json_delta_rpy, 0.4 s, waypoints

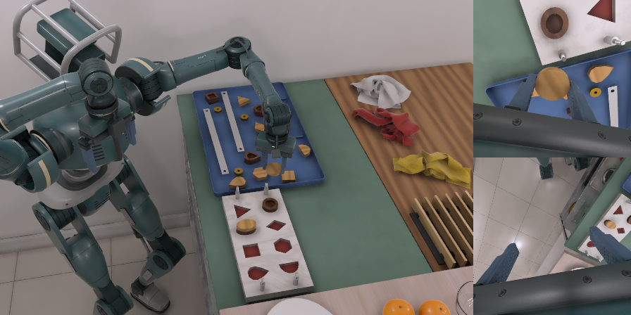R 325 -136 443, 0 0 -100, 0 100 0, 110. L 472 338 123, -1 0 -100, -94 -34 1, 48. Base. Camera 1082 -656 1239, -44 58 -68, 79 61 0

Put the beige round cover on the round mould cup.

{"right": {"position": {"x": -0.2, "y": 0.1, "z": -0.1}, "rotation": {"roll": 0.1, "pitch": 0.0, "yaw": 0.0}}, "left": {"position": {"x": 37.7, "y": -67.7, "z": -33.7}, "rotation": {"roll": -0.3, "pitch": -0.7, "yaw": 2.6}, "grip": 0.35}}
